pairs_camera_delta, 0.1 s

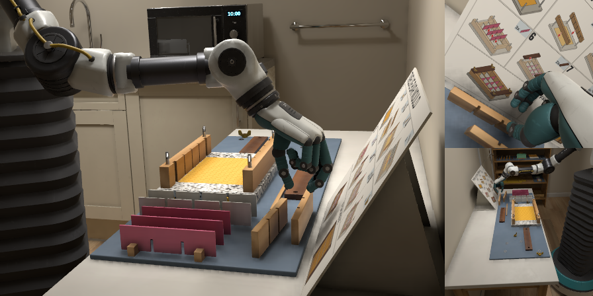R 128 55 949, 4 97 24, 96 4 -28, 22, tips 15 29 125, 24 65 125, 6 66 125, -10 40 66, -21 39 60. Base. Camera 387, -4 -97 -24

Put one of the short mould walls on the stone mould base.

position x=+1 y=+8 z=+3 rotation rx=-0.3 ry=+0.1 rz=-0.1 grip=+1 thumb thumb_x=+0 thumb_y=+0 thumb_z=+0 middle middle_x=+0 middle_y=+0 middle_z=+0 ring ring_x=+0 ring_y=+0 ring_z=+0 little little_x=+0 little_y=+0 little_z=+0 | base forward=+0 left=+0 turn_left=+0.0
